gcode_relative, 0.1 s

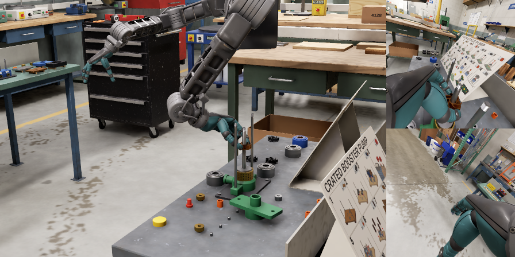R 612 -174 208, 0 0 -100, 100 0 0, 96, tips 15 -12 123, 21 106 124, 4 106 125, -13 107 122. L 87 554 151, -63 41 -67, 54 84 0, 25, tips 16 -18 124, 14 -72 125, 6 -45 64, -10 -43 57. Base. Camera 277 2028 663, -3 -95 -30, -100 4 -2

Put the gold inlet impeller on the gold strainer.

T2 G91 G1 X-0.3 Y0.3 Z-15.4 A0.0 B0.0 C0.0 S9.8
T2 M100 (thumb) 0.0 -2.0 0.0
T2 M100 (index) 0.0 1.0 0.0
